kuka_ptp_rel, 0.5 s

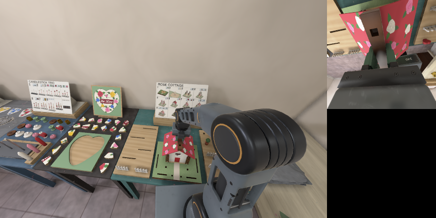R joints -9 6 127 0 47 17, 395 52 211, 0 0 -100, -14 -99 0, 24. Torso joints 550. Base. Camera 24 163 766, 75 -3 -66, -4 -100 0

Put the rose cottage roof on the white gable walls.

PTP_REL {A1 0.00, A2 1.64, A3 0.64, A4 0.01, A5 -2.29, A6 -0.01}
GRIP(15.6)
